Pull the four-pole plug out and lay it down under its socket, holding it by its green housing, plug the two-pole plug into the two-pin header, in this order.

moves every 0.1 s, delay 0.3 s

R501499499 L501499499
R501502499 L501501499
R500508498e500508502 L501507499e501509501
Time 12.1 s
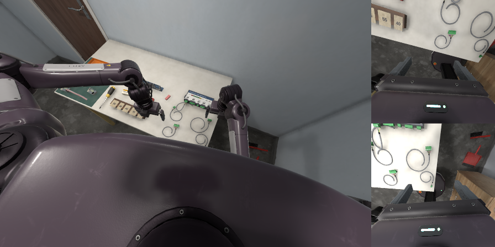C567 R543654316500600500598500478110e550621229 L455653317500600500598500478110e392556293

R500516498e500517502 L500515498e501517501
R501522499e500521502 L500522498e501522501
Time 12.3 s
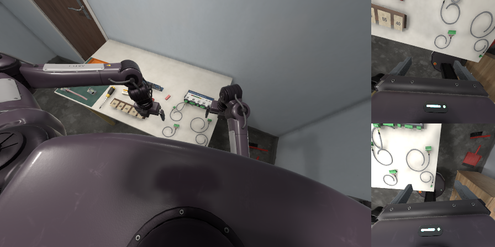C567 R543654316500600500598500478110e550621229 L455653317500600500598500478110e392556293

R501525499e501521501 L501526499e502523502
R501524499e501521501 L501524499e502523502
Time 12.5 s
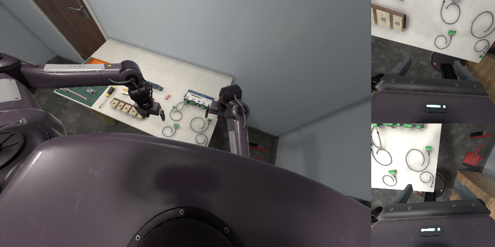C567 R543654316500600500598500478110e550620229 L455653317500600500598500478110e392555294

R501520498e500521502 L501519499e501521501
R501520499e500520502 L501519498e501521501
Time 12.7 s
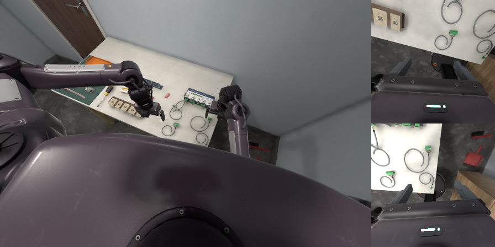C567 R543655316500600500598500478110e550620229 L455654317500600500598500478110e392555294

R500520499e500520502 L500520498e501521501
R500519499e500520502 L500519499e501521501
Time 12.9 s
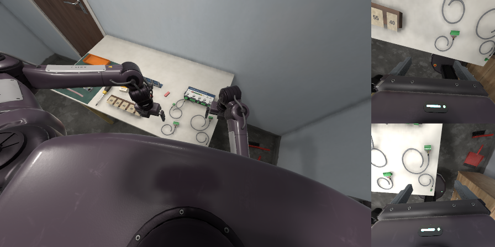C567 R543656316500600500598500478110e551620228 L455654317500600500598500478110e392555294

R501517499e499520502 L501517499e500520501
R501512499e498519503 L501512499e500517500
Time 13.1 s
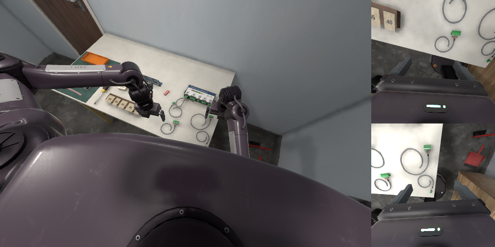C567 R543656316500600500598500478110e550620228 L455655317500600500598500478110e392556294

Re499511503
hold
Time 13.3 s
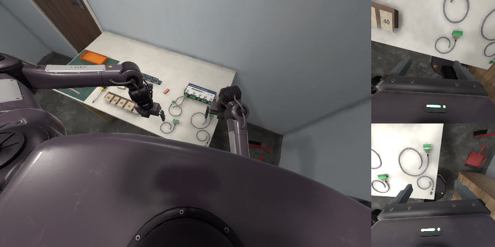C567 R543655316500600500598500478110e551620229 L455654317500600500598500478110e392556294

hold
R501501498 L501501498
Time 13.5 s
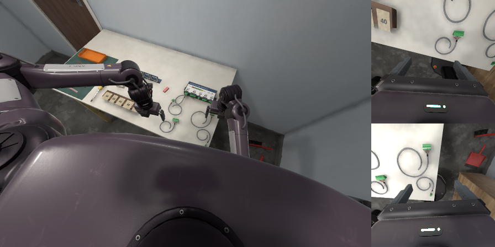C567 R543654316500600500598500478110e550620229 L455653317500600500598500478110e392555293

hold
L501500500500500500460
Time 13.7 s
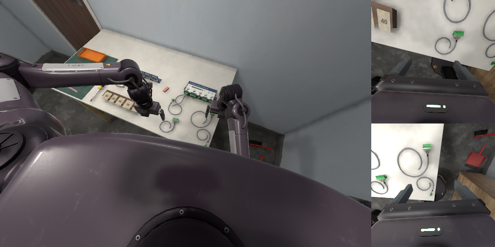C567 R543653316500600500598500478110e550621229 L455652317500600500598500478110e391556293

L504500504501500500460
L508502509502501500460
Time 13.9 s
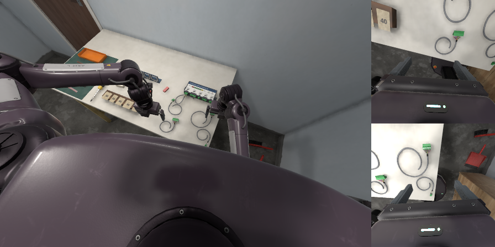C567 R543654316500600500598500478110e550621229 L455653317500600500598500478110e392556294

L516504518504502499500
L523506527505503498460
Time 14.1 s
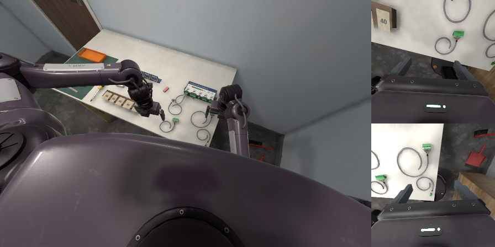C567 R543654316500600500598500478110e550621229 L456653317500600500598500478110e392556294

L529508536506503498460
L533510542508504498468
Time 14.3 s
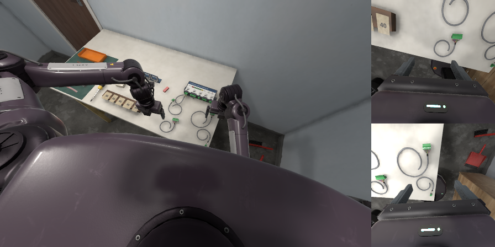C567 R543654316500600500598500478110e550621229 L458654320500600502597500477087e393557295

L535510543509504497500e532506521
L536509544508504497500
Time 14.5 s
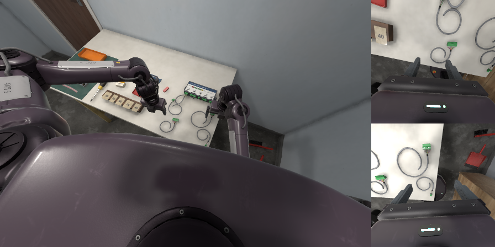C567 R543654316500600500598500478110e550621229 L463655328502600506597499475058e397558299

L536509545509505497500
L535510544509504497500
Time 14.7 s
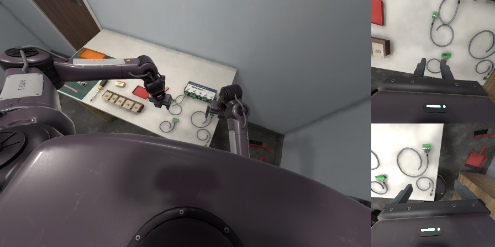C567 R543654316500600500598500478110e550621229 L471658337504599511596499472034e403560303

L534511543508504498500
L533511541508504498500e537508511
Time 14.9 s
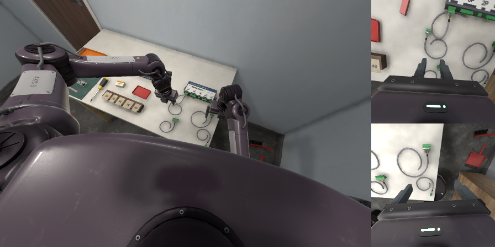C567 R543654316500600500598500478110e550621229 L478660348507598517595499469034e410561307

L529513536507503498500e535508508
L523515530506503498500e532511505
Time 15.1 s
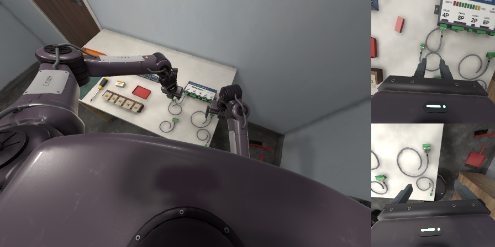C567 R543654316500600500598500478110e550621229 L486663358509597523594499466034e417564310

L514519519
L506520510
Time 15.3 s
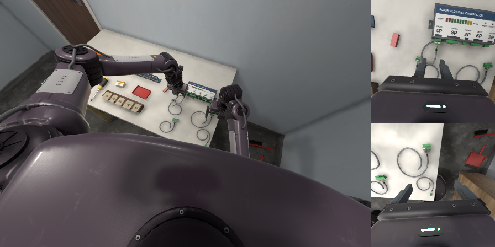C567 R543654316500600500598500478110e550621228 L493666367511595528593500463034e425566313

L502516503
L500509500
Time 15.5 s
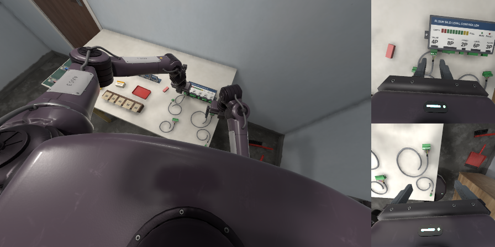C567 R543654316500600500598500478110e550621228 L497670373513594531592500461034e432568314

L500504499501500500500
hold
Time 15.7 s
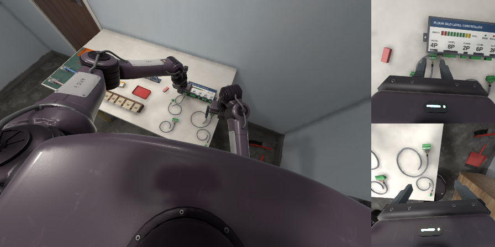C567 R543654316500600500598500478110e550621228 L498674375513594531592500461034e436570314

hold
hold
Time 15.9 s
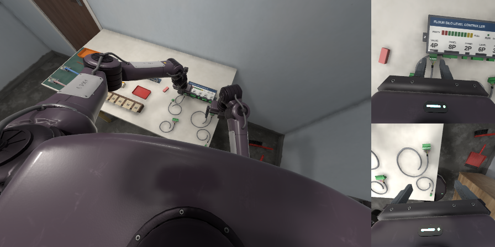C567 R543654316500600500598500478110e550621228 L498676375513594531592500461034e437572314

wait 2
L500498498
hold
L500498498
